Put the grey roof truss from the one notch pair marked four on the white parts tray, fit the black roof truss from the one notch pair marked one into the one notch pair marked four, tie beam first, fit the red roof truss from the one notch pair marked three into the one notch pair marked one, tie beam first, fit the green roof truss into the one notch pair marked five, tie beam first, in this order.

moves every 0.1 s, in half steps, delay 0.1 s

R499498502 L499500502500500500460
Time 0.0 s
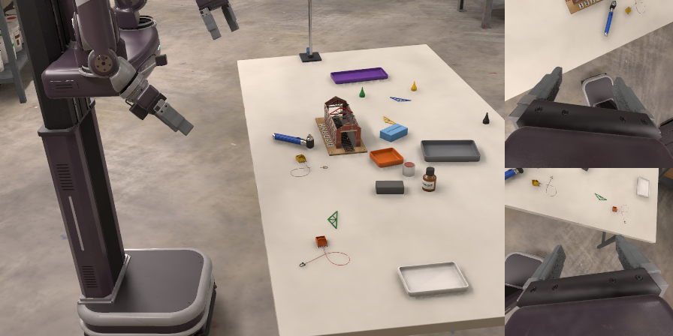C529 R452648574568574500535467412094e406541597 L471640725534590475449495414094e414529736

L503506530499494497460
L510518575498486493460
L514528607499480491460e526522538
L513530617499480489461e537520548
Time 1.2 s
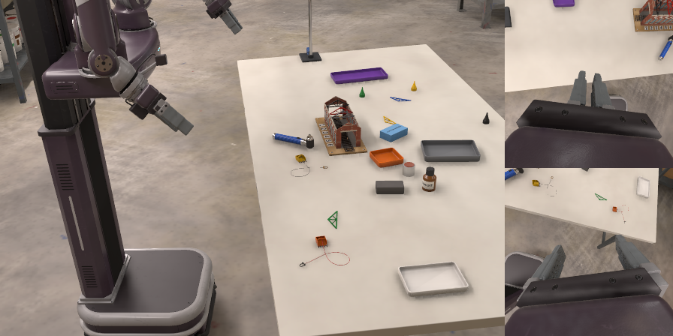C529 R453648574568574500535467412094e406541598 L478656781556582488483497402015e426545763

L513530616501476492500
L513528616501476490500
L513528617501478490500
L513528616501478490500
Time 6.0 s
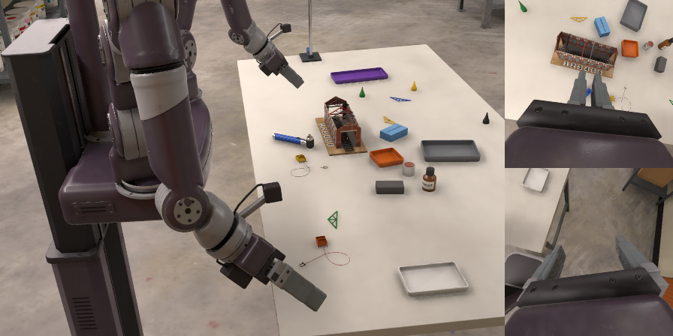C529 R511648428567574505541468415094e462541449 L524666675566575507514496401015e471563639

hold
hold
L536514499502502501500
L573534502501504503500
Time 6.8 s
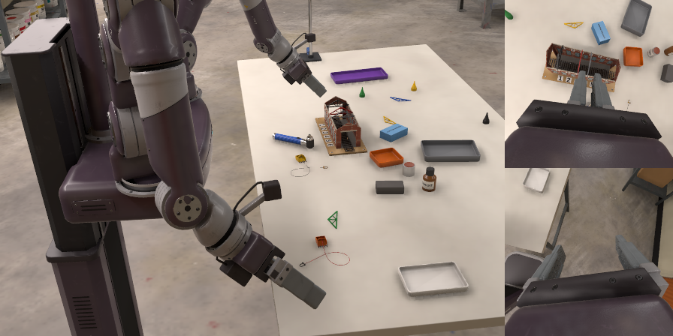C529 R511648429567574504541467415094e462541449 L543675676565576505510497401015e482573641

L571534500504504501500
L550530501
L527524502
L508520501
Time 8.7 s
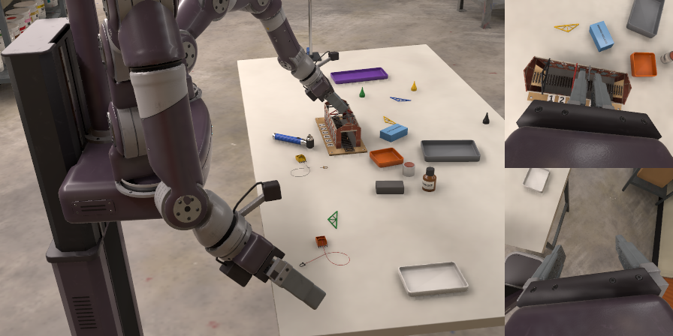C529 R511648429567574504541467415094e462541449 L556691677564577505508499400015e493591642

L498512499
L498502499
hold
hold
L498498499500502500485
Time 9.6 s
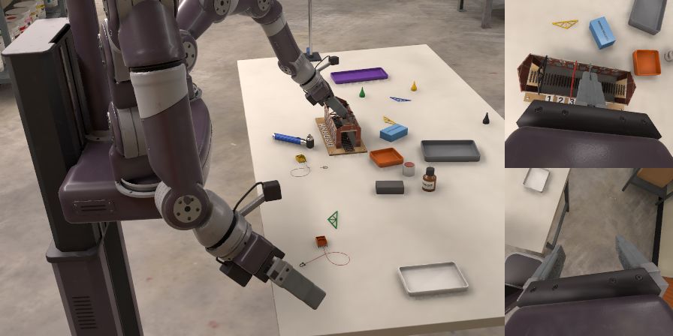C529 R511648429567574504541467415094e462541449 L556692677564577504507500400001e493592642

hold
L498484499
L498468499
L499450496
L500442485500502500500
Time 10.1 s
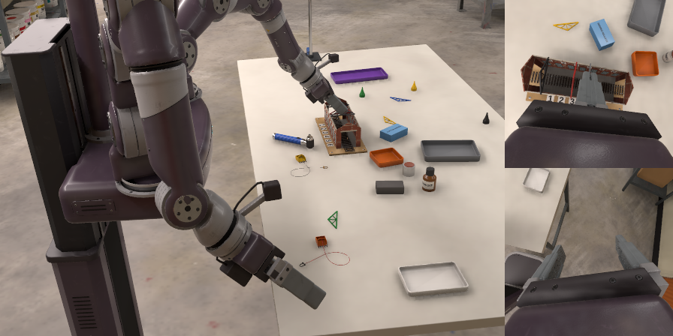C529 R511648429567574504541467415094e462541449 L556690677564577505507500400001e493590642

L506456449497506501500
L512476411496508501500
L516488390493510502500
L516490385493510502500
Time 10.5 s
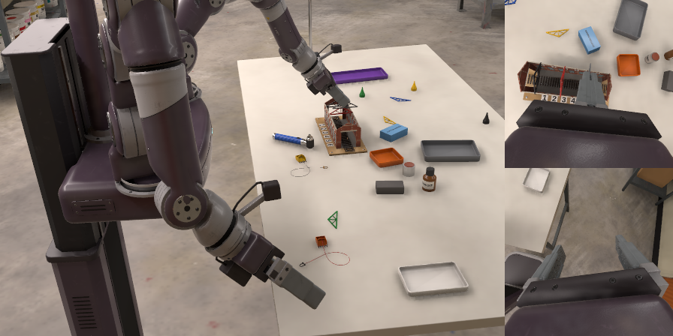C529 R511648429567574504541467415094e462541449 L558681664564577501504498400001e495579634

L516492385491512501500
L514492385492512499500
L514494385492512499500
L514494385493512502500
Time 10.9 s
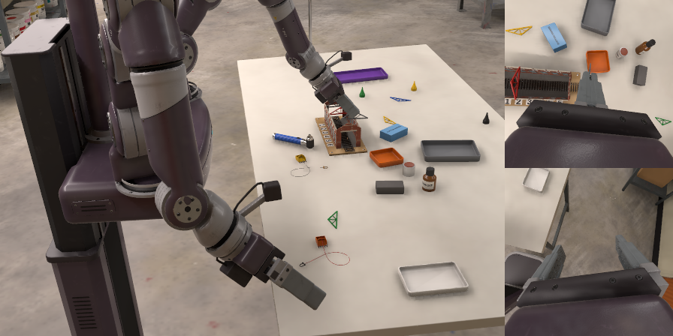C529 R511648429567574504541467415094e462541449 L562679641563577492496493400001e498574622

L516494383493512502500
L516496385491512501500
L516496385491512501500
L514498385491510501500
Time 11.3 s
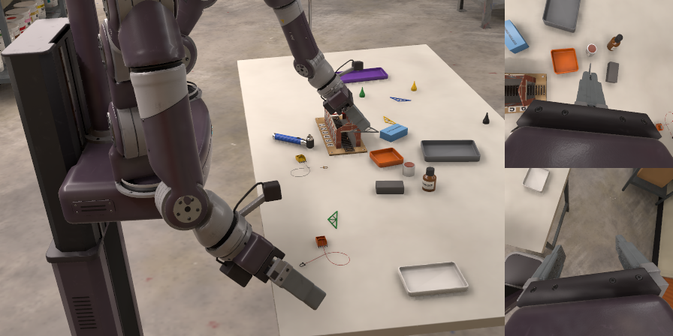C529 R511648429567574504541467415094e462541449 L565679617561578484489488401001e502572611

L514498385492510499500
L513498387492512499500
L513500387494512500500
L516500385493512502500
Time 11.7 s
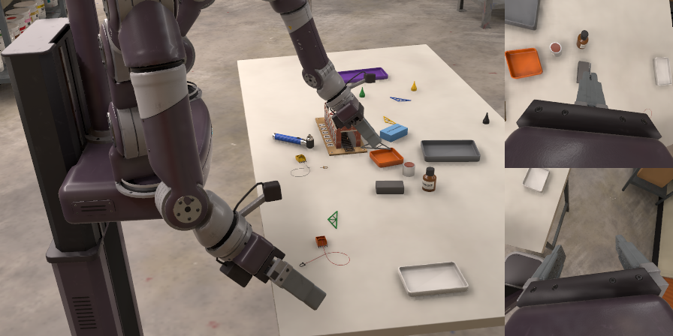C529 R511648429567574504541467415094e462541449 L568679596559577477482484403001e504572601

L516502385491512501500
L513502387491512501500
L513502387492510499500
L513502387492510499500
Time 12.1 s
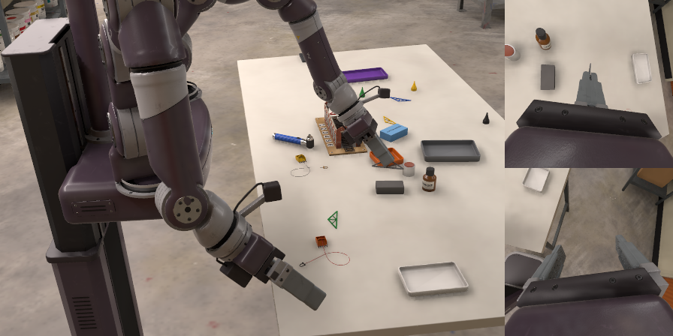C529 R511648428567574504541467415094e462541449 L571679572556577469475479405001e507573589

L513504387492512499500
L514506389493512502500
L514506389493512502500
L515506387492510499500
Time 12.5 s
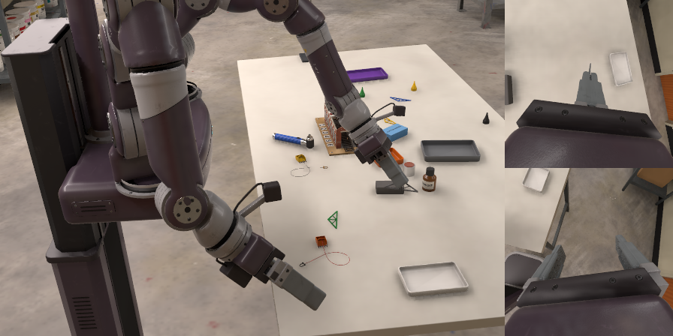C529 R511648428567574504541467415094e462541449 L575681546552576460468474409001e510578573

L513508387492510499500
L513508389491510501500
L514508389491512501500
L513512393492512499500
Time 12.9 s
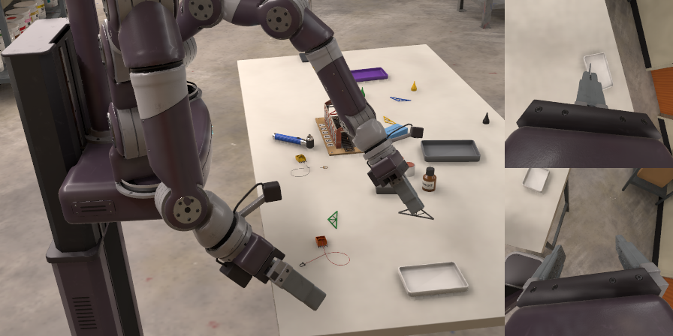C529 R511648428567574504541467415094e462541449 L578683522548574453461469413001e513585561

L510522409494508500500
L507534431496506501500
L506552462496504499500
L502566488
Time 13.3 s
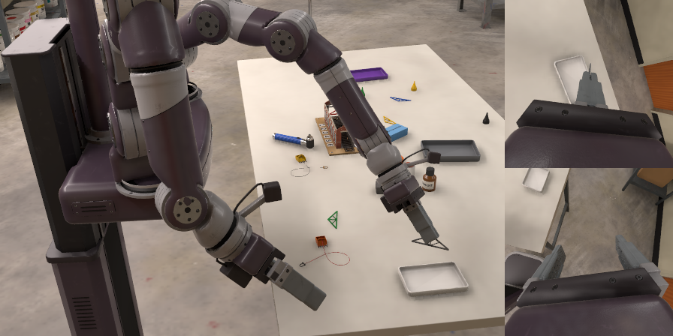C529 R511648428567574505541467415094e462541449 L581689504544573448457466416001e515596553

L499558502
L499540504
L501520503
L499506502
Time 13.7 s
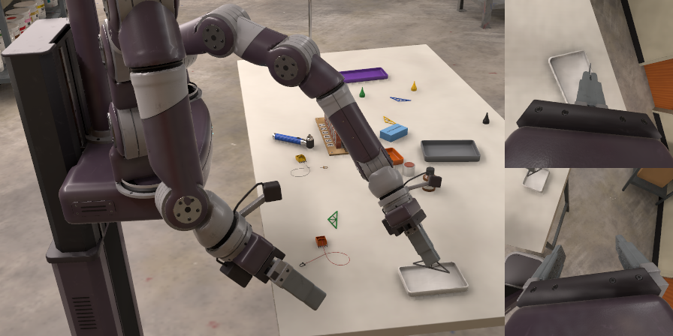C529 R511648429567574505541467415094e462541449 L581700504544572447456466417001e515604553

hold
hold
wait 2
L499498504
hold
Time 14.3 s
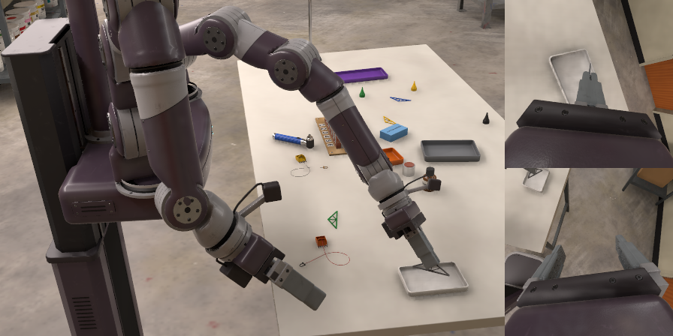C529 R511648428567574505541468415094e462541449 L581701504545572447456466417001e515605553

hold
hold
L497500501
L499504502
L499508502
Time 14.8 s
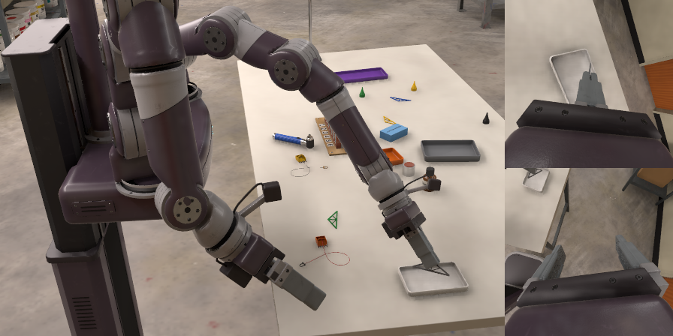C529 R511648428567574505541468415094e462541449 L581701504545572447456466417001e515606553

L499508502
L499508502
L499510502
L499508502
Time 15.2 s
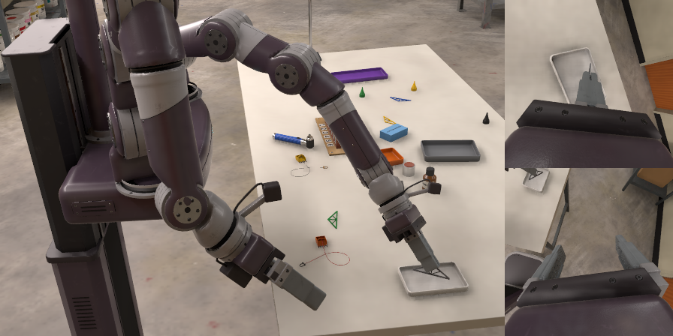C529 R511648428567574505541468415094e462541449 L581704504545572447456466417001e516608553

L499508502
L499508502
L499508502
L497508501
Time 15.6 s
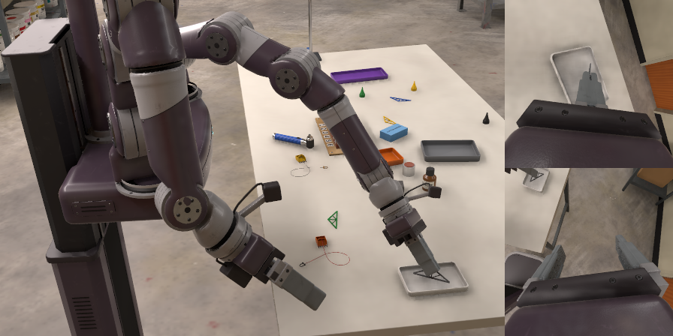C529 R511648428567574505541468415094e462541449 L582706504545572447456466417001e516610553

L497508501
L497508501
L499508502
L499508502
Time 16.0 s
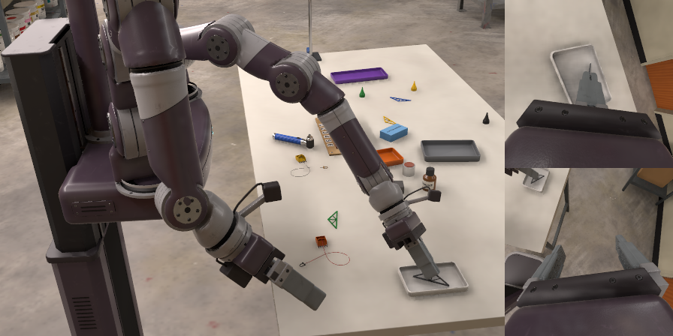C529 R511648428567574505541467415094e462541449 L582708504545572447456466417001e516613553

L497498503
hold
hold
hold
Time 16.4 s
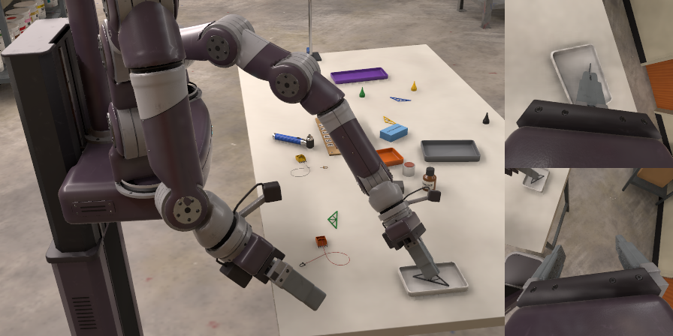C529 R511648428567574505541468415094e462541449 L582708504545572447456466417001e516612553

L497498501
hold
L497498501500500500514
L497496501
L497492501
